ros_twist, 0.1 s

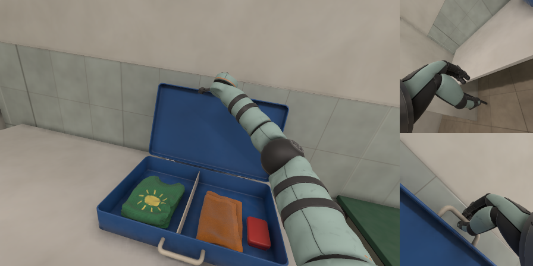R 713 -641 435, 51 -60 -61, 38 -48 79, 4, tips 13 32 103, 17 47 103, 4 51 104. L 560 368 220, 17 -3 -98, -93 33 -17, 44, tips 12 -11 104, 18 -67 105, 3 -68 105. Base. Head -40 14. Camera 184 -60 547, 67 -62 -40, -63 -77 14

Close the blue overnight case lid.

right_twist: {linear: {x: 0.000, y: 0.000, z: 0.000}, angular: {x: 0.00, y: 0.00, z: 0.00}}
right_gripper: {position: 0.000}
right_thumb: {thumb_x: 0.006, thumb_y: 0.038, thumb_z: -0.019}
right_index: {index_x: -0.004, index_y: -0.034, index_z: -0.006}
right_middle: {middle_x: 0.000, middle_y: -0.022, middle_z: -0.004}
left_twist: {linear: {x: 0.002, y: -0.003, z: 0.000}, angular: {x: 0.00, y: 0.00, z: 0.00}}
left_gripper: {position: 0.044}
left_thumb: {thumb_x: 0.000, thumb_y: 0.000, thumb_z: 0.000}
left_index: {index_x: 0.000, index_y: 0.000, index_z: 0.000}
left_middle: {middle_x: 0.000, middle_y: 0.000, middle_z: 0.000}
cmd_vel: {linear: {x: 0.000, y: 0.000}, angular: {z: 0.00}}
head: {pan: 0.00, tilt: 0.00}
